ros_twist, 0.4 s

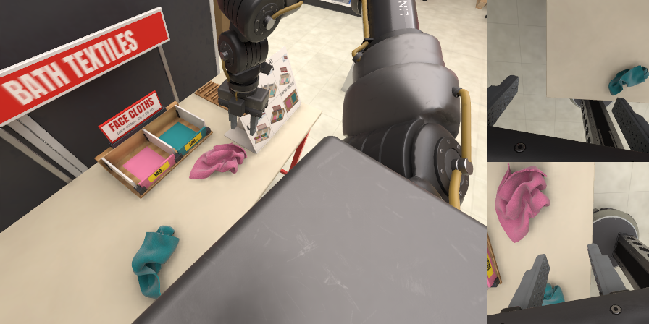R 384 -332 322, 0 0 -100, -94 -35 0, 46. L 495 397 526, 0 0 -100, 0 -100 0, 110. Base. Head -45 55. Camera 102 -50 724, 41 -41 -82, -71 -71 0

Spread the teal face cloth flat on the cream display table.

right_twist: {linear: {x: -0.001, y: -0.002, z: -0.001}, angular: {x: 0.00, y: 0.00, z: 0.00}}
right_gripper: {position: 0.046}
left_twist: {linear: {x: 0.000, y: 0.000, z: 0.000}, angular: {x: 0.00, y: 0.00, z: 0.00}}
left_gripper: {position: 0.110}
cmd_vel: {linear: {x: -0.003, y: 0.000}, angular: {z: 0.290}}
head: {pan: 0.00, tilt: 0.00}
